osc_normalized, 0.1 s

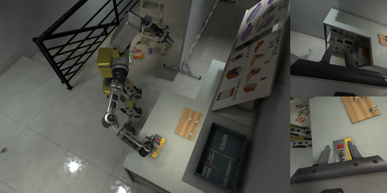R 299 -552 99, 38 61 -70, 85 -53 0, 54. L 469 268 231, 76 -31 -58, -37 -93 0, 36. Base. Camera 262 -1016 1439, -2 52 -85, 100 -1 -3

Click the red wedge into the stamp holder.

[-0.043, -0.062, 0.068, -0.005, -0.002, -0.002, -0.09, 0.000, 0.000, 0.000, 0.000, 0.000, 0.000, 0.35, 0.000, 0.000, 0.000]
